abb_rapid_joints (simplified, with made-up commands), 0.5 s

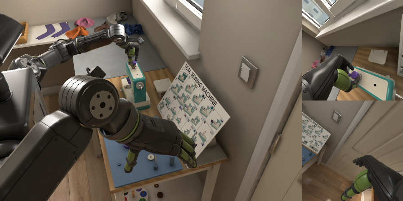R joints 8 117 32 111 -67 82 -146, 361 -335 510, 0 0 -100, 100 0 0, 96, tips 15 -12 123, 21 106 124, 4 106 125, -13 107 122, -28 104 102. L joints 50 64 -34 100 41 -98 65, 502 472 247, 0 0 -100, -65 -76 0, 19, tips 15 -23 124, 15 -71 125, 6 -43 74, -10 -41 66, -21 -39 59. Torso joints 425. Base. Camera 261 -632 930, 22 73 -64, 96 -30 -1
T_ROB_R: MoveAbsJ [8.5,117.4,32.3,111.2,-67.4,82.3,-146.2], v10, fine, tool0;
T_ROB_R: g_MoveTo 96.0;
T_ROB_R: Set_thumb [15.0,-11.9,123.1];
T_ROB_R: Set_index [21.1,105.6,124.2];
T_ROB_R: Set_middle [4.0,106.2,125.3];
T_ROB_R: Set_ring [-12.5,106.7,121.6];
T_ROB_R: Set_little [-28.1,104.3,102.2];
T_ROB_L: MoveAbsJ [50.1,64.5,-33.7,100.1,40.7,-97.7,64.8], v10, fine, tool0;
T_ROB_L: g_MoveTo 19.1;
T_ROB_L: Set_thumb [15.3,-22.9,124.2];
T_ROB_L: Set_index [15.2,-71.1,125.3];
T_ROB_L: Set_middle [6.2,-43.0,73.7];
T_ROB_L: Set_ring [-9.6,-40.5,65.8];
T_ROB_L: Set_little [-21.4,-39.1,59.4];
Set_torso [425.2];
Set_base [0.0,0.0,0.0];

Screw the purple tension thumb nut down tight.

T_ROB_L: MoveAbsJ [50.0,64.5,-33.7,100.0,40.8,-97.5,64.6], v10, fine, tool0;
T_ROB_L: g_MoveTo 11.7;
T_ROB_L: Set_thumb [15.4,-28.5,124.2];
T_ROB_L: Set_index [15.2,-64.5,125.4];
T_ROB_L: Set_middle [6.1,-43.1,74.0];
T_ROB_L: Set_ring [-9.7,-40.2,65.5];
T_ROB_L: Set_little [-21.2,-39.2,59.3];
